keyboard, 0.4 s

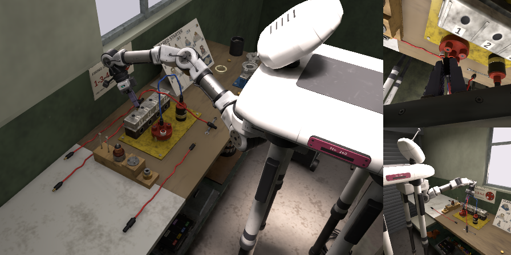R -210 954 1172, 45 85 -27, -5 33 94, 11. Base. Camera 1145, 3 68 73, 100 -4 0

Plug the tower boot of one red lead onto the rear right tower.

> d21 f18 w16 i10 e11 l7 x10
